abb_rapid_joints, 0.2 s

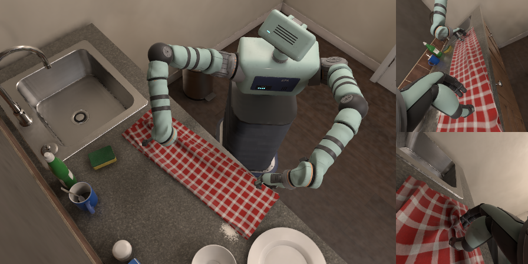R joints -24 132 16 99 -106 133 -52, 342 -480 23, -14 -3 -99, -95 -27 14, 32, tips 13 17 104, 17 61 105, 3 62 105. L joints 131 27 -121 55 -23 71 87, 589 -58 78, 0 -1 -100, 14 99 -1, 28, tips 13 -19 104, 18 -60 105, 4 -60 105. Torso joints 157. Camera 1025 -306 1159, -51 -1 -86, -5 100 2
T_ROB_R: MoveAbsJ [-23.9,131.7,16.5,99.0,-106.0,132.9,-52.4], vmax, fine, tool0;
T_ROB_R: g_MoveTo 31.6;
T_ROB_R: Set_thumb [12.7,17.1,104.3];
T_ROB_R: Set_index [17.3,61.2,104.9];
T_ROB_R: Set_middle [3.4,61.6,105.1];
T_ROB_L: MoveAbsJ [131.1,27.2,-120.9,55.1,-22.8,71.0,86.9], vmax, fine, tool0;
T_ROB_L: g_MoveTo 28.1;
T_ROB_L: Set_thumb [12.5,-18.9,104.4];
T_ROB_L: Set_index [17.8,-59.8,105.4];
T_ROB_L: Set_middle [3.6,-59.6,105.1];
Set_torso [156.6];

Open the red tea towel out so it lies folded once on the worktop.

T_ROB_R: MoveAbsJ [-19.1,131.8,13.3,99.5,-107.2,135.5,-54.8], vmax, fine, tool0;
T_ROB_R: Set_thumb [12.8,16.7,104.3];
T_ROB_R: Set_middle [3.4,61.5,104.9];
T_ROB_L: MoveAbsJ [131.2,27.2,-120.9,55.2,-22.8,70.9,86.9], vmax, fine, tool0;
T_ROB_L: g_MoveTo 28.6;
T_ROB_L: Set_thumb [12.3,-19.1,104.4];
T_ROB_L: Set_index [17.7,-60.3,105.1];
T_ROB_L: Set_middle [3.7,-59.8,105.2];
